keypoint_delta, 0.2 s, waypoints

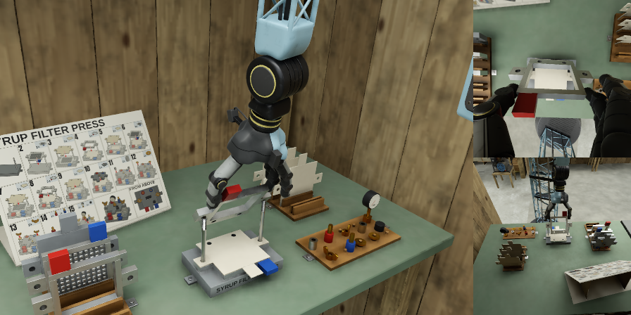R 38 414 763, -15 96 25, 84 -1 55, 120, tips 0 -73 176, 30 95 176, 0 70 179, -30 95 176. Base. Camera 1481, 2 40 91, 100 -6 0

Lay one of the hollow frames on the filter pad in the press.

R519519471499489535474486518t500531501i500500500m500452496r500500500 B500500500
